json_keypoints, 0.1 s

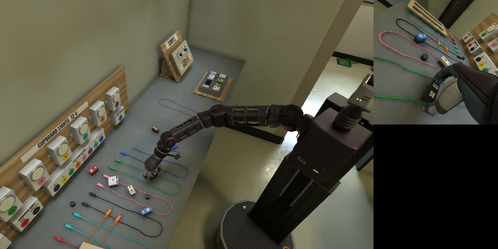R 540 -473 30, 0 0 -100, 99 10 0, 51, tips 13 7 105, 20 70 105, 5 71 105, -8 33 55, -18 33 50. Base. Camera 903 75 1026, -50 -51 -70, -77 63 10
{"arm": {"points": [540.6, -472.4, 149.9, 505.0, -476.3, 30.0, 575.5, -469.1, 29.8], "thumb": [12.6, 7.2, 104.6], "index": [19.8, 70.3, 105.3], "middle": [5.3, 71.1, 105.1], "ring": [-8.0, 33.4, 55.2], "little": [-18.1, 32.7, 49.9]}, "base": [0.0, 0.0, 0.000]}

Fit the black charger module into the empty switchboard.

{"arm": {"points": [540.6, -472.6, 148.5, 513.9, -475.4, 28.7, 566.2, -470.1, 28.4], "thumb": [12.6, 14.1, 104.5], "index": [19.8, 63.6, 105.3], "middle": [5.4, 64.3, 105.1], "ring": [-8.0, 33.3, 55.1], "little": [-18.0, 32.6, 49.9]}, "base": [-0.1, 0.0, 0.000]}
